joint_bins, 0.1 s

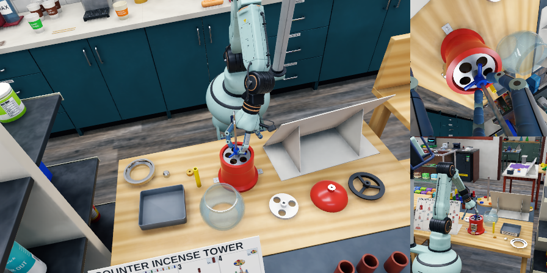R joints 4 1 126 -36 34 86, 388 -115 166, 20 -36 -91, 45 -79 41, 96, tips 0 -117 122, 22 12 147, -22 12 147. Torso joints 143. Base. Camera 1082 -255 939, -71 3 -70, 16 98 -12

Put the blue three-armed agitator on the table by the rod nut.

128 129 128 128 127 128 173 128 128 128 128 128 128 128 128 128 128 128 128 128
